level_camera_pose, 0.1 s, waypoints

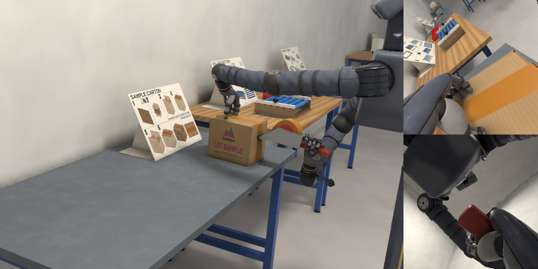R 473 516 1801, -42 -50 -75, 41 -85 34, 0, tips 14 48 119, 20 36 76, 5 35 76, -9 29 73, -28 58 91. L 160 475 2059, 0 100 1, -50 1 -86, 71, tips 14 -4 124, 21 -89 125, 4 -91 125, -13 -90 122, -28 -91 108. Base. Camera 1446, 2 27 96, 100 -7 0
R618629700458450425541415534000t500500500i500500500m500500500r500500500l500500500 L540619765500600501450501414071t500500500i500500500m500500500r500500500l500500500 B500500500

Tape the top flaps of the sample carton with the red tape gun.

R617630701460450423541415533000t499514494i500499494m501499493r499499494l499502499 L540620765501600501449501414070t501499500m502500500r500499500
